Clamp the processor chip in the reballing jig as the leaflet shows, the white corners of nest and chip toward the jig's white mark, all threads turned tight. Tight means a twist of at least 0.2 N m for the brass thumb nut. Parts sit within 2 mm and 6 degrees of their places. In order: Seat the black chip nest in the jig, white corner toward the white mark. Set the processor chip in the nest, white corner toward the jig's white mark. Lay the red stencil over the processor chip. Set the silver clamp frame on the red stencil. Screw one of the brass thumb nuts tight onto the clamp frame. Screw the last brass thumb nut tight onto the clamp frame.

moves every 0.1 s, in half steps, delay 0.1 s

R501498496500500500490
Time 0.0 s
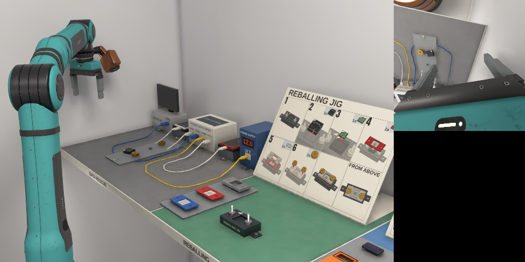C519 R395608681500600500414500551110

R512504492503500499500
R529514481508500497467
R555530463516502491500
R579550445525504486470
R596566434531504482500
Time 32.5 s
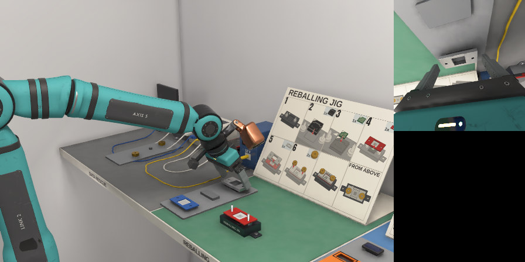C519 R523653582538588527442500582100

hold
hold
R498498499500500500478
hold
hold
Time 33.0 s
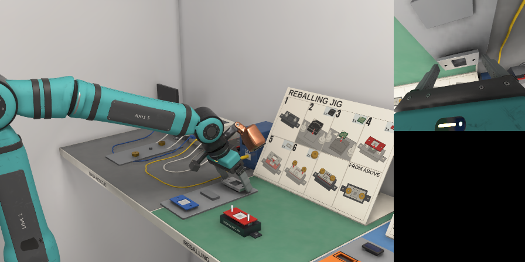C519 R523655582538588527442500582098

hold
hold
R498496499500500500493
R498496499500500500504
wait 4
R498486499
R498474495
R498464478
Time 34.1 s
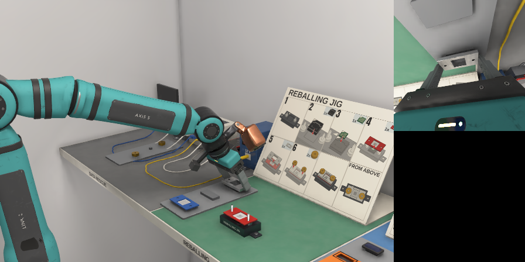C519 R523654583538588527442500582083

R497462454
R495462414
R494462382
R495466359
R495472352
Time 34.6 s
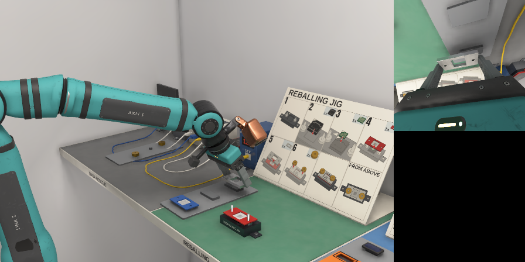C519 R523647570538588528442500582083

R496480350498498499500
R494484354
R494492365
R494500382
R497510413
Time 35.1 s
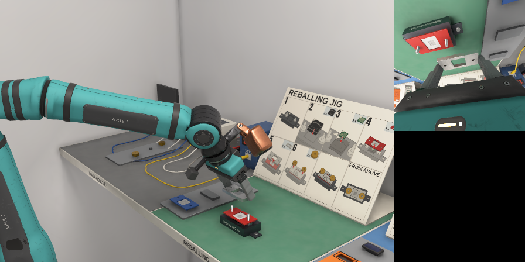C519 R522642540538588528441500581083

R499514442
R498512471
hold
hold
hold
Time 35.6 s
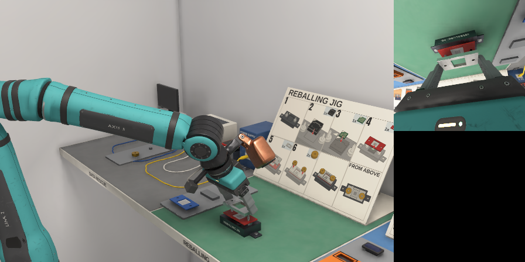C519 R522645527538588528441500581083

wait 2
R498500499
R498504499
R498510499
R498512499
R498512499
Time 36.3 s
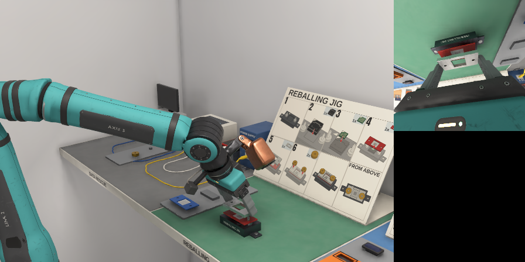C519 R522646527538588527441500581083

R498512499499500502500
R498512499
R498512499
R498512499
R498510499
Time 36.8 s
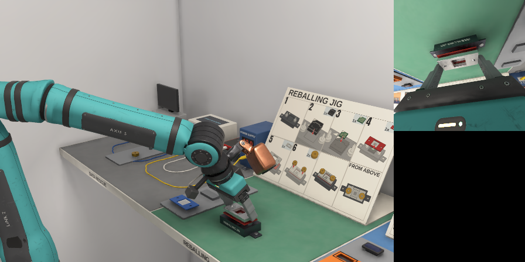C519 R522649527537589527441500581083

R498506499
hold
hold
R498498499500500500500
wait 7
R498498499500500500510
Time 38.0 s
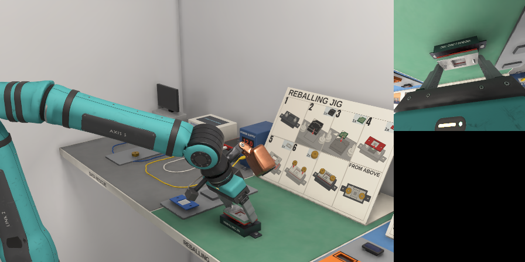C519 R522650527538589527441500581083

R498498499500500500507
hold
R498488499
R498476499
R491456507499508502500
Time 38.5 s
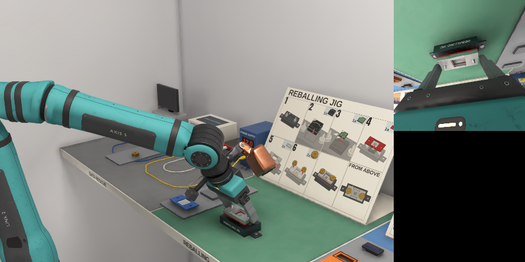C519 R522650528538589527441500581090

R481442523498518506500
R463436552496528509500
R445440582494534510500
R431450602494534510493
R425460610496532511500
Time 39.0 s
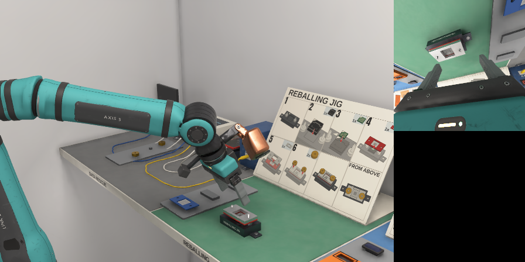C519 R517639535537591520453500588090

R425468610498532512492
R424476612498530512500
R424482614498528512494
R420486617500528511500
R420490619500528511494
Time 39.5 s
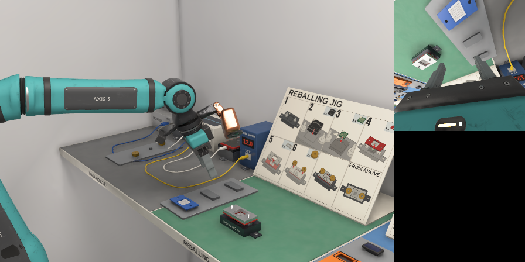C519 R503633557534594509474501596069

R419492621499528513500
R417496625499528513494
R416500628501528513500
R411502631503530514494
R409504634503530514500
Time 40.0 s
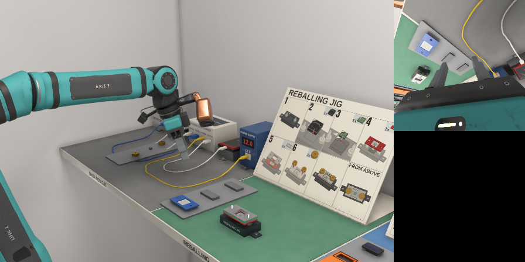C519 R486631583527596501495501600057

R409508636503532514494
R409512636503530514500
R409516634502532516495
R409520634504532517500
R409524634504534517500
